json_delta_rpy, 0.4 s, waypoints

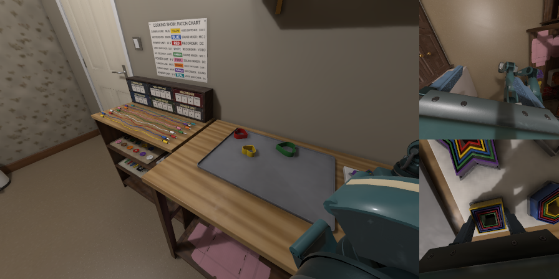R 71 -647 38, 1 1 -100, -90 -44 -1, 59. L 332 434 296, 0 0 -100, 0 -100 0, 110. Base. Head -32 33. Camera 105 -47 470, 71 -44 -55, -53 -85 0

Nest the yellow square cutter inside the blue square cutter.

{"right": {"position": {"x": -0.4, "y": -0.1, "z": -0.1}, "rotation": {"roll": -0.1, "pitch": 0.1, "yaw": 0.0}, "grip": 0.67}, "left": {"position": {"x": 0.0, "y": -0.1, "z": 0.0}}, "base": {"forward": -0.1, "left": 0.0, "turn_left": 0.0}}
